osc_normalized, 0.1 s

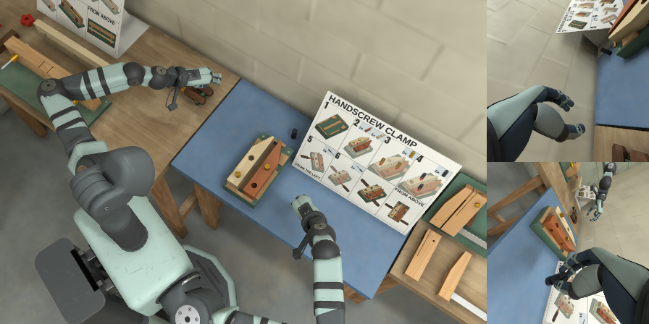R 475 -139 991, 37 4 -93, 8 99 7, 12, tips 13 26 104, 20 51 105, 5 51 105, -8 35 49. L 510 372 999, 47 10 -88, -80 48 -37, 35, tips 13 -16 104, 20 -63 105, 6 -63 106, -8 -34 55. Base. Camera 96 -344 2215, 25 32 -91, 80 -61 0

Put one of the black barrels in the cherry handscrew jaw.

[-0.032, 0.091, 0.007, -0.014, 0.009, 0.106, 1.00, 0.000, 0.000, 0.000, 0.000, 0.000, 0.000, 0.000, 0.000, 0.000, 0.000, 0.000, 0.000, 0.068, -0.118, -0.009, -0.030, 0.016, 0.087, 0.07, 0.000, 0.000, 0.000, 0.000, 0.000, 0.000, 0.000, 0.000, 0.000, 0.000, 0.000, 0.000, 0.000, 0.000, 0.000]
